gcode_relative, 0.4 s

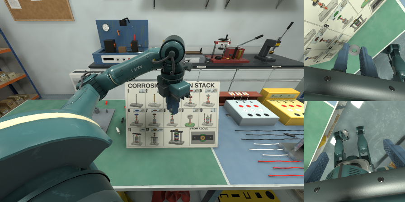R 335 -111 449, 0 0 -100, 0 -100 0, 110. L 404 257 224, 11 -2 -99, -27 -96 -1, 22. Base. Head 44 34. Camera 93 61 501, 60 57 -56, 69 -72 0

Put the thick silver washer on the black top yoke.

T2 G91 G1 X30.5 Y-30.3 Z2.6 A1.3 B4.2 C5.0 S12.2
